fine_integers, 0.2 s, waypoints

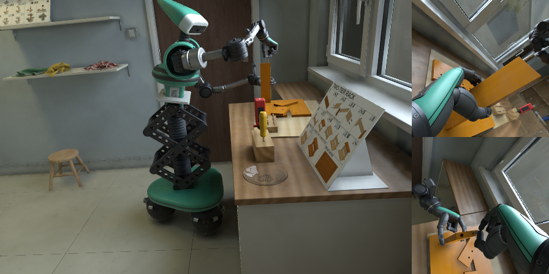R 566 49 1039, 0 1 -100, 77 64 1, 0, tips 17 38 106, 19 54 108, 7 43 74, -10 41 66, -22 39 60. L 551 58 892, -23 -97 -1, -97 23 0, 54, tips 15 -10 124, 23 -79 125, 6 -80 125, -10 -43 56, -22 -42 51. Base. Camera 184 -1836 1291, -2 93 -36, 100 -1 -9
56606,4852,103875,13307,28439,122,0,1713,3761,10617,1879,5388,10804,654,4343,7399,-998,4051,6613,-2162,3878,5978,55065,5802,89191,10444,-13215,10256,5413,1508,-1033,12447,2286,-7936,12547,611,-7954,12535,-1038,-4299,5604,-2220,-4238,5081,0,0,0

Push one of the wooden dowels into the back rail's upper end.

56579,4886,103804,13304,28436,127,0,1715,4134,10621,1871,5111,10801,648,4351,7418,-1001,4056,6617,-2139,3871,5978,55059,5791,89214,10446,-13216,10256,3903,1758,-4176,11847,2191,-6471,12334,547,-6503,12139,-1072,-4247,5587,-2169,-4195,5111,8,-2,4
